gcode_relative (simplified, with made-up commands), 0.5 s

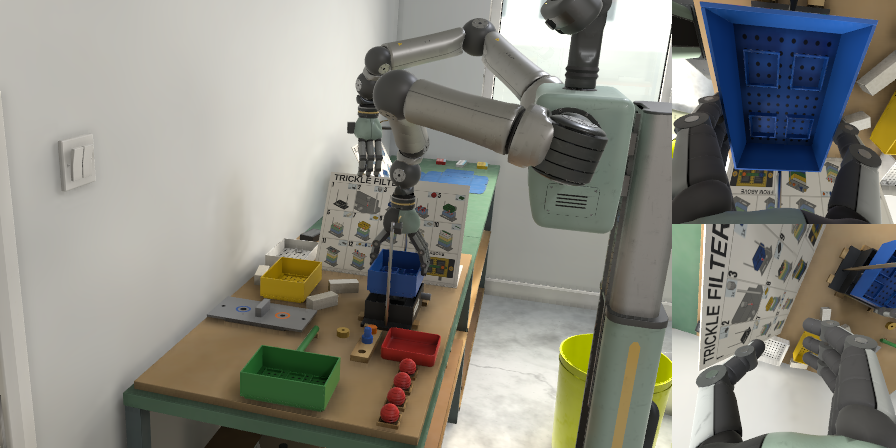R 574 -341 330, -1 -1 -100, -45 89 0, 44, tips 0 -32 145, 23 30 147, 0 30 147, -23 30 147. L 422 -108 147, 0 0 -100, 100 0 0, 114, tips 0 64 147, 23 -67 148, 0 -67 148, -23 -67 148. Base. Camera 151 1503 739, 25 -92 -29, -96 -28 4

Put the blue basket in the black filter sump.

T1 G91 G1 X-0.3 Y-0.1 Z0.2 A0.0 B0.0 C0.0 S44.4
T2 G91 G1 X1.0 Y0.3 Z-9.1 A0.0 B0.0 C0.0 S99.2
